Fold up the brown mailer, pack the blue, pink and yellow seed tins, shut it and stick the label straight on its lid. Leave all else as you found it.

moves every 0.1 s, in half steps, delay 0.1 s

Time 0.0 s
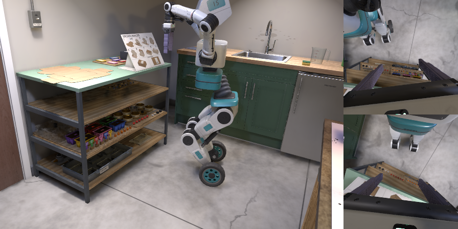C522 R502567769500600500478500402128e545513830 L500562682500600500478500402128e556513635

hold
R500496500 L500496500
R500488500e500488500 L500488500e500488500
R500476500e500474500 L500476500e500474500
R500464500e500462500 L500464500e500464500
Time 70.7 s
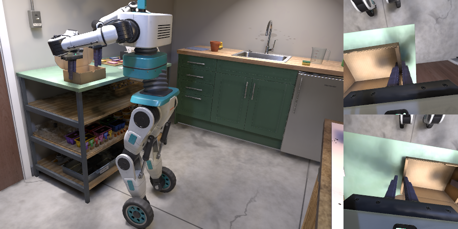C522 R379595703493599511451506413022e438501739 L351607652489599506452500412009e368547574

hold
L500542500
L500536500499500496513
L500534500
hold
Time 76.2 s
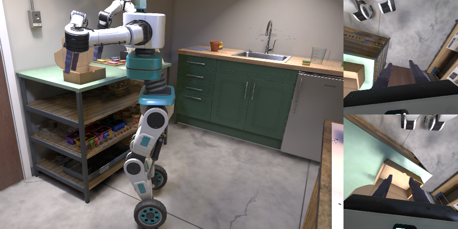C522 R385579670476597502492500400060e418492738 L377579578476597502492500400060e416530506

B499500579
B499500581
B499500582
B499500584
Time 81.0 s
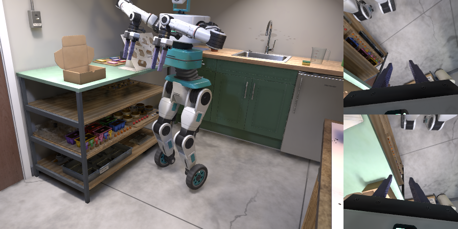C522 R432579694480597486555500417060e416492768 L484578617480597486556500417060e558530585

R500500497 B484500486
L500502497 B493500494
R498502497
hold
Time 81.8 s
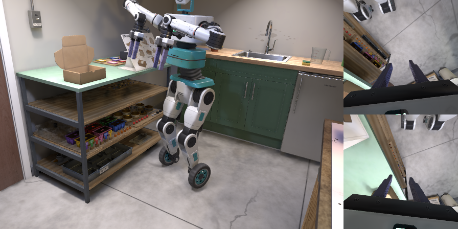C522 R437579703479597488551500414060e424492778 L486578624479597488552500415060e559530589

R467488414477514427500
R462486424475516428521
R444486447468518432500
R422488477461522439507
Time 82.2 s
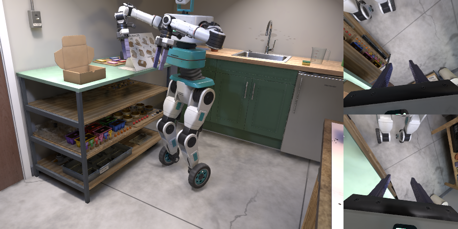C522 R432576686526593474534466412081e419505779 L486579624479597488552500415060e559530589

R403492519458526454500
R400496557458530472506e524554585
R408498583462530486500e540540598
R420498599468528494504e546534593
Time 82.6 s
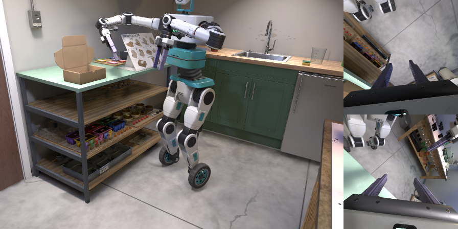C522 R413575689547567442500434424094e420520791 L486579624479597488552500415060e559531589

R433500609476526495500e552522584
R446500617483524498500
R458498623489522499500
R469496627493520498500
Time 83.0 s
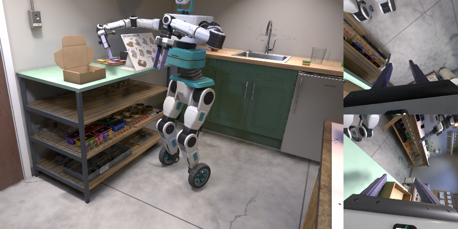C522 R397574712536552422484421440098e431525810 L486578624479597488552500415060e559530589

R478498630499518498500
R487496631503518500500
R492498632508518501500
R497498634513516500500
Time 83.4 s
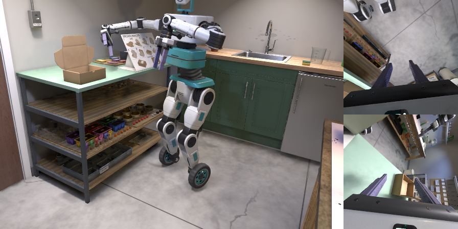C522 R391573741523550416475420446098e445528823 L486579624479597488552500415060e559530589

R499500634516516498500
R499502634519516498500e543506523
R499506637523514500500e533504517
R496506636527514502500e527502512
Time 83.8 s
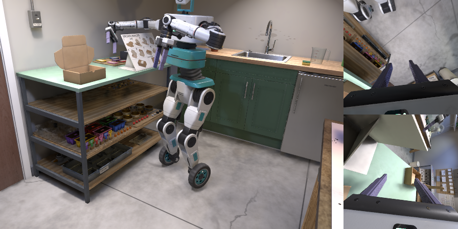C522 R391573770513558420468426441098e457529831 L486579624479597488552500415060e559530589

R493510639532514503500
R489512640537516502500
R484516641542516503500
R478518643546516505500
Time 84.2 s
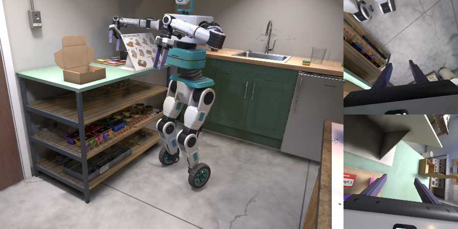C522 R389575801503575434462440430098e461528833 L486578624479597488552500415060e559530589

R474520643549516505500
R468524643553518507500e488492497
R464524644557518509500
R459524647560518512500
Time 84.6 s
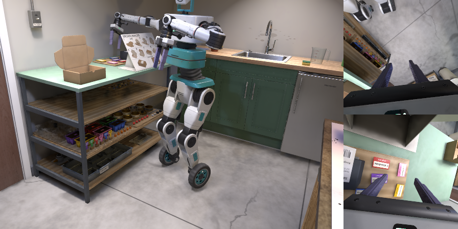C522 R384579832493593464454465419098e460525832 L486578624479597488552500415060e559530589

R457522648561518514500
R458526636558518513500
R470552583539512511500
R486574528e501514504
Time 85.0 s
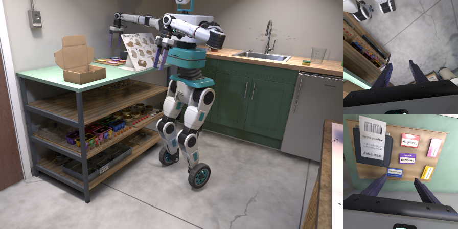C522 R376584863482598506444495417098e458523831 L486579624479597488552500415060e559530589

R495554504504500502500
R495520496
hold
hold
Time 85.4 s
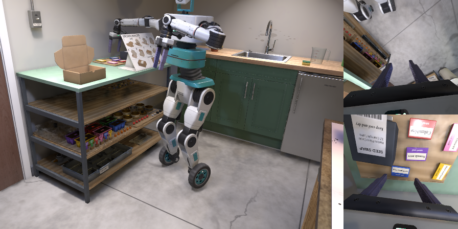C522 R375595867480597513443500418098e458524831 L486578624479597488552500415060e559530589

hold
hold
R499536506500504500500
R500570510500508500500
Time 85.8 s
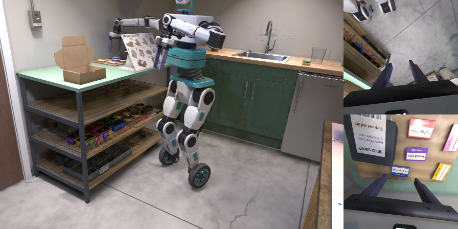C522 R374596866480597513443499418098e458524831 L486578624479597488552500415060e559530589

R499568508
R500548503
R502528499
R500516500500500500460
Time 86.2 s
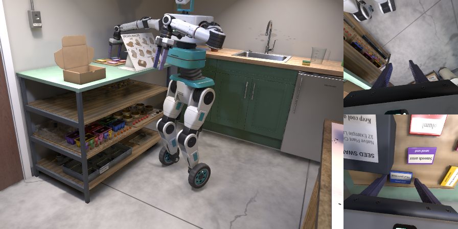C522 R374609868480597514440500420098e455526830 L486578624479597488552500415060e559530589

R500508500500500500460
R500502500500500500460
hold
R500500500500500500460
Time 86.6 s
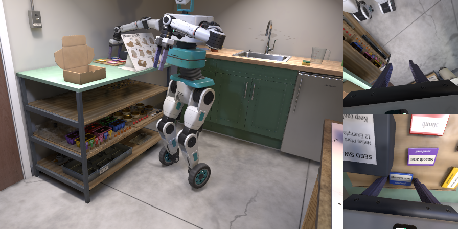C522 R374610868480597514440500420084e454526829 L486579624479597488552500415060e559530589

R500500500500500500490
R500494500500500500490
R500466500500500500490
R500430500
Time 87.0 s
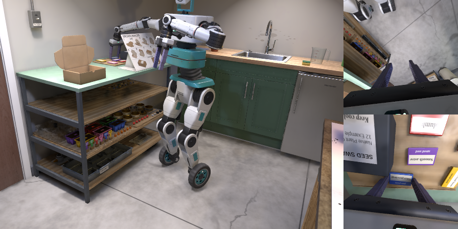C522 R374609868481597514440500420080e455526829 L486579624479597488552500415060e559530589

R502394499
R500382500e511492504
R501422502
R501474502
